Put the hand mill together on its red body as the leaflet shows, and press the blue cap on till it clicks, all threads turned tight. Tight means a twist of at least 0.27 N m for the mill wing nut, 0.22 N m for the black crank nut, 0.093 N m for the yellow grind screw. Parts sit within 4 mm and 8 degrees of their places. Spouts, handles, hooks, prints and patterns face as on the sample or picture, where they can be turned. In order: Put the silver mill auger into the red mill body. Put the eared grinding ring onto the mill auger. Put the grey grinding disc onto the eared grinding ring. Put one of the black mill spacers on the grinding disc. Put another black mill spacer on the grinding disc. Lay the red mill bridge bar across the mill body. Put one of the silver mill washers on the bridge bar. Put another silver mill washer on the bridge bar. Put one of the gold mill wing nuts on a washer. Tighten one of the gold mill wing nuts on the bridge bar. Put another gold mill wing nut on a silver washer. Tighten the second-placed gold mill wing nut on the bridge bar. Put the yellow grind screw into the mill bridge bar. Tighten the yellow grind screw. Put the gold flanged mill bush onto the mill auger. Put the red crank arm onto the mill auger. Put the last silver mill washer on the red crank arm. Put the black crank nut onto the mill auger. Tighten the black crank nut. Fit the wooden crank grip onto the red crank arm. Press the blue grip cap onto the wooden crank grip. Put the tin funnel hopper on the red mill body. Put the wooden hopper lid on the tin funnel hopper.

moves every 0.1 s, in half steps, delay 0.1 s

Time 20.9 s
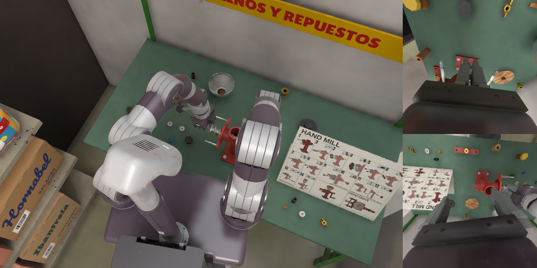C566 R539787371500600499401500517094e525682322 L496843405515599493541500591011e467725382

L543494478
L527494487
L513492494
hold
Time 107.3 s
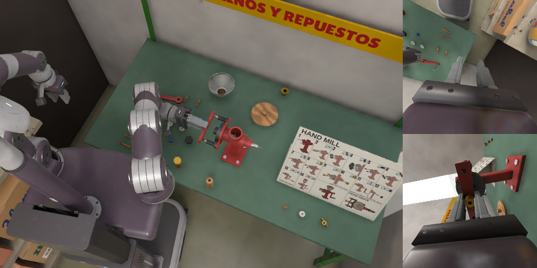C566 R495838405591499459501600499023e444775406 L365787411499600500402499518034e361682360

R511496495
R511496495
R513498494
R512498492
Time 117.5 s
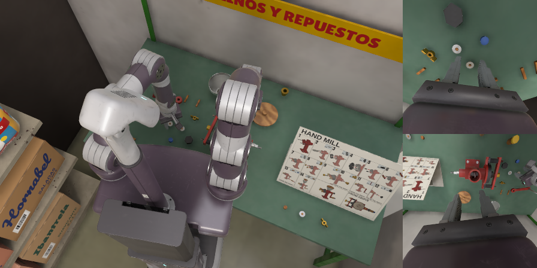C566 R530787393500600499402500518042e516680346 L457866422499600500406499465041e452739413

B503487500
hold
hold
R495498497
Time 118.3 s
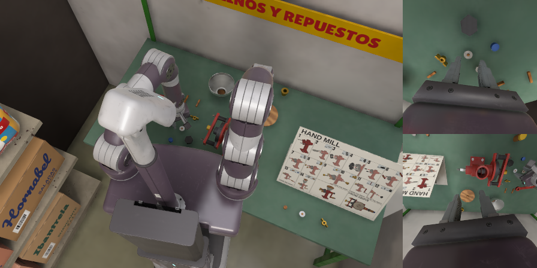C566 R536787394500600499402500518042e523680347 L463866422500600500406499465041e459739413

hold
L501526497
L505550496
L505554496
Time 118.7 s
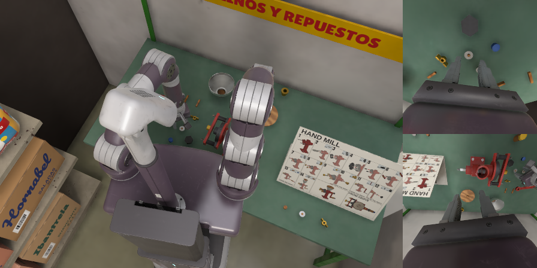C566 R536787393500600499402500518042e523680347 L464867422500600500406499465041e459741413

L503540497
L501520497
L499506498
hold
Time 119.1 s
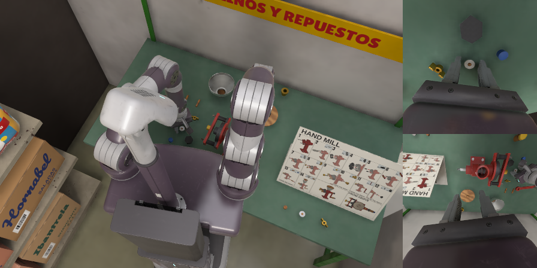C566 R536787394500600499402500518042e523680347 L465876422499600499406499465041e461750414

L497498499500500500460
hold
hold
hold
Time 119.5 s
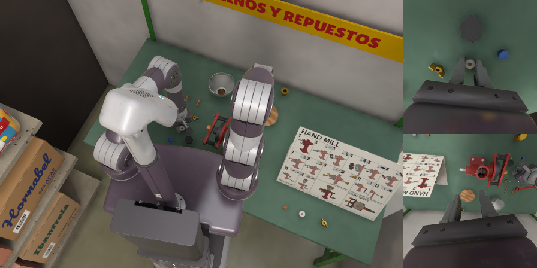C566 R536787394500600499402500518042e523680347 L464876422499600499406499465023e460750414

hold
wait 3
L499482498
L499464498503500497500
L505456503511502495500
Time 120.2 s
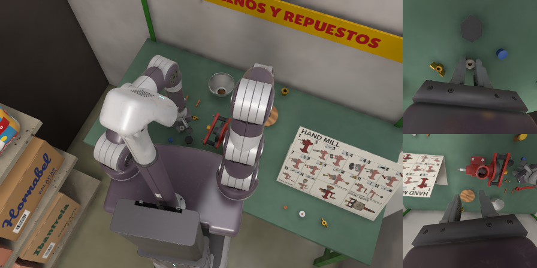C566 R536787394500600499402500518042e523680347 L465874422500600500406500465023e460749414

L509454508519500488500
L518452511526496475500e479460481
L527452513525490461500e467468487
Re501500502 L535456510513484448500e457480509
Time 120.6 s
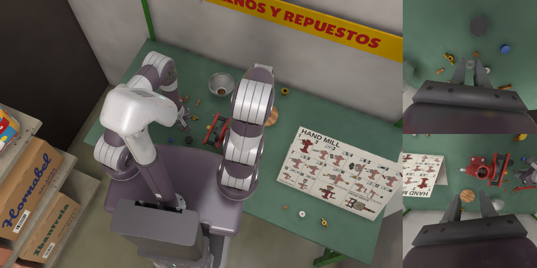C566 R536787393500600499402500518042e523680347 L468865424513598515408517465023e458740411

L535460506497480442500
L536464501485484440500
L536466501481488439500
L535466499477496440500
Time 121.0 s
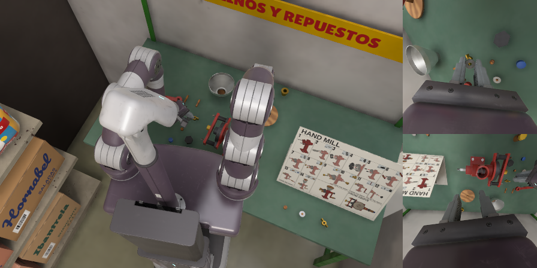C566 R536787394500600499402500518042e523680347 L475856425548586516427549453023e449737415

L537466497478502442500
L537466497479512446500
L536468495481520447500
L536468493486528450500
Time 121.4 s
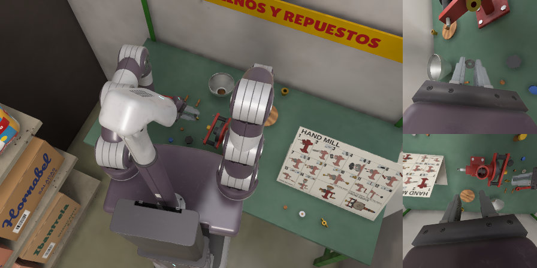C566 R536787394500600499402500518042e523680347 L483849425578562501448566445023e438743422

L535470491491532450500
L534472489493536452500
L534474487496536453500
L536476487498530453500
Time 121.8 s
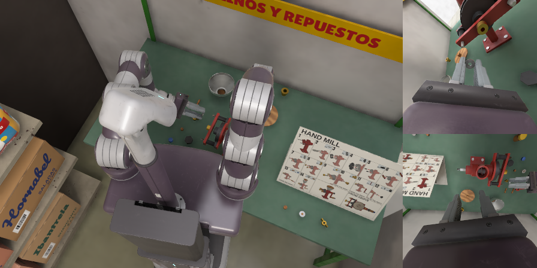C566 R536787394500600499402500518042e523680347 L491843423592531476461578451023e435755426

L534478487496524455500
L529484485497518463500
L523492487499512475500
L514496491500506487500
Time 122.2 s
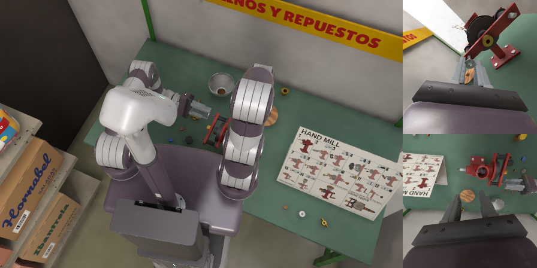C566 R536787394500600499402500518042e523680347 L497839420592504460476585453023e440770426

hold
hold
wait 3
L500500500
hold
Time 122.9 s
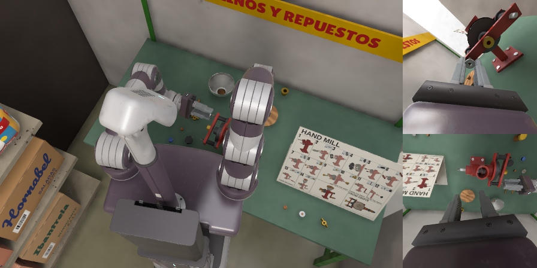C566 R536787394500600499402500518042e523680347 L499839420591501459478586454023e441773425

hold
hold
L501498497
L505498494
L508498493500498500500
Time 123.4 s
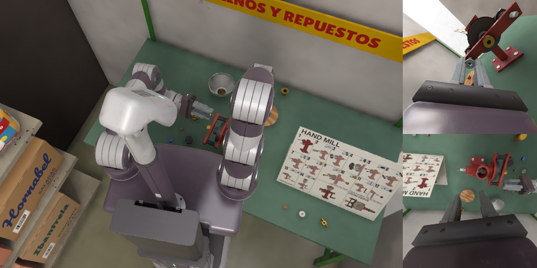C566 R536787394500600499402500518042e523680347 L499839420591501459478586454023e441773425

L510498493
L510496493
L510498493
L511498495
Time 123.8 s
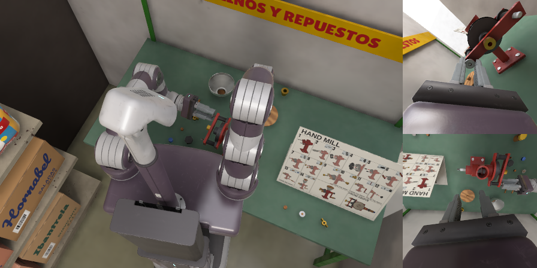C566 R536787394500600499402500518042e523680347 L501839419591501460479586454023e443772425

L510498493
L506498494
hold
L499498498500500500517
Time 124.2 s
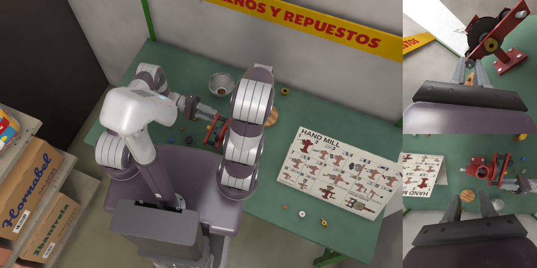C566 R536787394500600499402500518042e523680347 L503839418591501460479586454023e445772424

hold
hold
hold
hold
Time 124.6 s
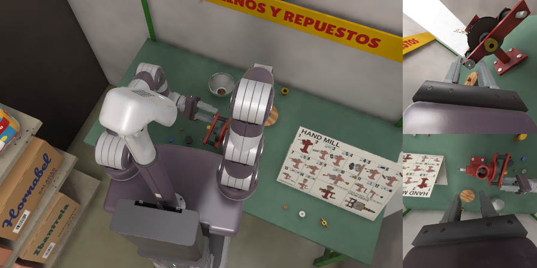C566 R536787394500600499402500518042e523680347 L503839418591501460479586454040e445772424

hold
hold
L479500507
L459500515501498502500
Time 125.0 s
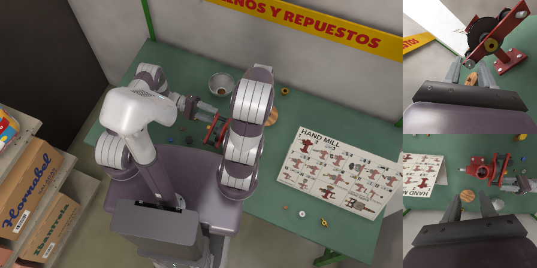C566 R536787394500600499402500518042e523680347 L503839418591501459478586454040e445772424

L453502519502492514500
L456506520502484527500
L453510519501478537500
L450516516504474545500
